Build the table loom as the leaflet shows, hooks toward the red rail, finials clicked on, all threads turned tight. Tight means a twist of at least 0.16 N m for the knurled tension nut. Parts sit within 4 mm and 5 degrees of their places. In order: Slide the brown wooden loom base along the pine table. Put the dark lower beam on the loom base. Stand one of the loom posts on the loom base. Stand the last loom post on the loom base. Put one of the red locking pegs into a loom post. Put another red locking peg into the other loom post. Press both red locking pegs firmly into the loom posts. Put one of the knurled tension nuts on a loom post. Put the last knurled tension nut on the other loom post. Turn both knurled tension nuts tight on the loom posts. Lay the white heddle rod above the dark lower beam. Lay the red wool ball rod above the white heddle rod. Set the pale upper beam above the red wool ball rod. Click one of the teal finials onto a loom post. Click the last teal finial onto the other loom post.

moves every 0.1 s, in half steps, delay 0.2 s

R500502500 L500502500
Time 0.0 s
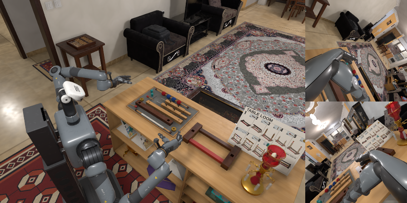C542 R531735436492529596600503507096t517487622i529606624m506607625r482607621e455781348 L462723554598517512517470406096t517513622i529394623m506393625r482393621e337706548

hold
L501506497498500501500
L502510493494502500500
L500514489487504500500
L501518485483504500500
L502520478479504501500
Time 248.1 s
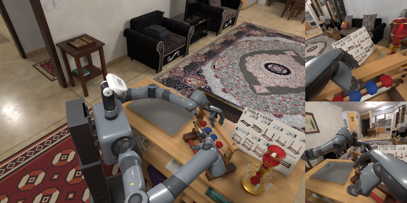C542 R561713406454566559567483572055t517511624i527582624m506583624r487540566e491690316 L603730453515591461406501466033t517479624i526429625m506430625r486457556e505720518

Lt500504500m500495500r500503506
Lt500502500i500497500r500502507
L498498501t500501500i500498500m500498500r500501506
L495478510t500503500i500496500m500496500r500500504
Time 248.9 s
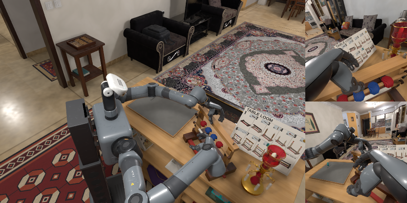C542 R561713406454566559567483572055t517511624i527582624m506583624r487540566e491690316 L599723458515591461406501466040t517481623i526425625m506425624r487460566e503717522

L422488565505500502500t500501501i500501500m500501501e452502567
L417498569508500504500m500501500
L416502573508500505500t500502500
L421508574507500506500
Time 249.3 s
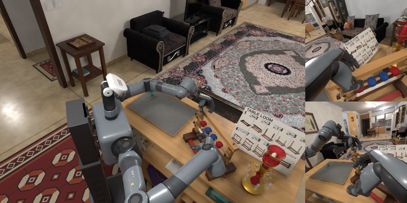C542 R561712406454566559567483572055t517511624i527582624m506583624r487540566e491690316 L584718472515593465406502466036t517479624i526427625m506427625r487460567e493718536

L423512575506502504500
L426516578508502504500
L428520582508500505500
L430522581508500505500
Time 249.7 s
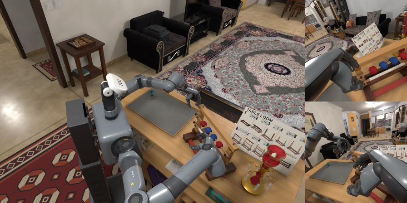C542 R561713406454566559567483572055t517511624i527582624m506583624r487540566e491690316 L567720489513595470406502466037t517480624i526427625m506426624r487460567e477721549

L432524581506500504500e404494540
L434528582506500504500
L435530584508500505500
L439532584508500505500
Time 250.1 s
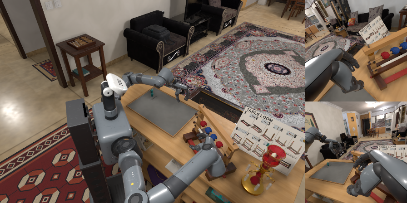C542 R561713406454566559567483572055t517511624i527582624m506583624r487540566e491690316 L551725507511596475406501466037t517480624i526427625m506426624r487460567e455721558

L441534583506500504500
L441536583506500504500
L444538585508500504500
L446542584508500504500
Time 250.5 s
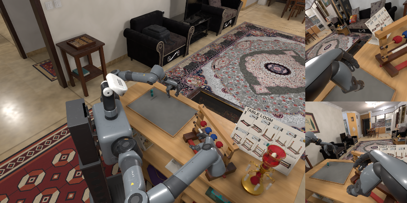C542 R561712406454566559567483572055t517511624i527582624m506583624r487540566e491690316 L538732526508598480406501466037t517480624i526427625m506426624r487460567e432719559

L448544585508500504500
L451546586506500504500
L453548586506500504500
L455550585508500504500
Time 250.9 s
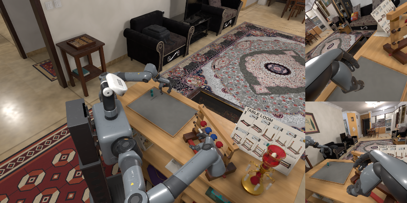C542 R561712406454566559567483572055t517511624i527582624m506583624r487540566e491690316 L527740544506599485406501467037t517480624i526427625m506426624r487460567e416727556

L455552587508498504500
L457552586506498504500
L461554585506500504500
L463556586508500504500
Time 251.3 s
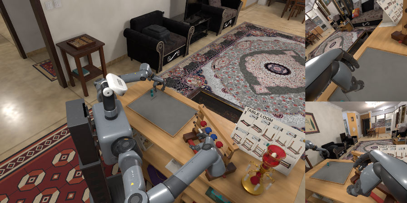C542 R561712406454566559567483572055t517511624i527582624m506583624r487540566e491690316 L517751564504599489406501466037t517480624i526427625m506426624r487460567e407735550

L465558585508500504500
L467560585507500502500
L469562584507500502500
L473564582505498502500
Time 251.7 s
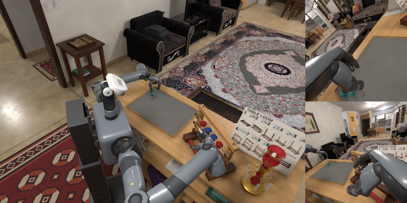C542 R561712406454566559567483572055t517511624i527582624m506583624r487540566e491690316 L509763583503600494406501467037t517480624i526427625m506426624r487460567e403739547

L477566581505498502500
L479568576507500502500
L486570567507500502500
L496572546
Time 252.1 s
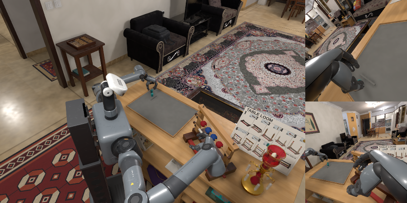C542 R561712406454566559567483572055t517511624i527582624m506583624r487540566e491690316 L503777601501600498406500466037t517480624i526427625m506426624r487460567e405742547

L503568525
L503542509
L503514501
hold
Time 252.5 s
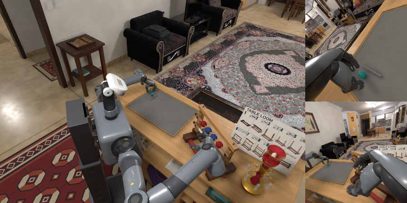C542 R561713406454566559567483572055t517511624i527582624m506583624r487540566e491690316 L503790608500600499406500466037t517480624i526427625m506426624r487460567e409745547

hold
L500502500
hold
hold
L501504502
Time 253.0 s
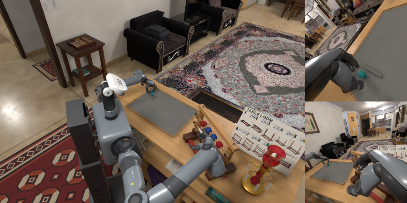C542 R561712406454566559567483572055t517511624i527582624m506583624r487540566e491690316 L503791608500600500406500466037t517480624i526427625m506426624r487460567e409745547

hold
hold
hold
L507520502
L515538505502500499500
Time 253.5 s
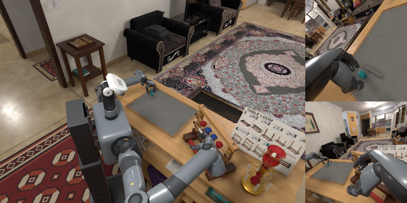C542 R561712406454566559567483572055t517511624i527582624m506583624r487540566e491690316 L503791608500600500406500466037t517480624i526427625m506426624r487460567e409745547

L514542508
L508536505t500497500i500504500m500503500
L503532501t500491500i499509500m500508500
L502526499t500488500i499513500m500512500
